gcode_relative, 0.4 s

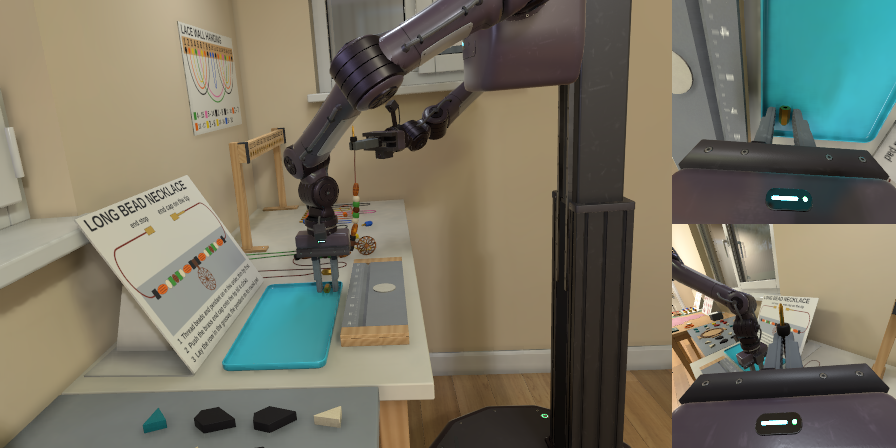R 388 -175 286, 71 70 0, 70 -71 -1, 4. L 456 79 16, 0 0 -100, 100 0 0, 23. Base. Camera 305 1141 417, 11 -96 -24, -99 -9 -8

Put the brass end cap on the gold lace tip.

T1 G91 G1 X0.0 Y0.0 Z0.0 A0.0 B0.0 C0.0 S0.3
T2 G91 G1 X0.1 Y0.0 Z0.4 A0.0 B0.0 C0.0 S6.8
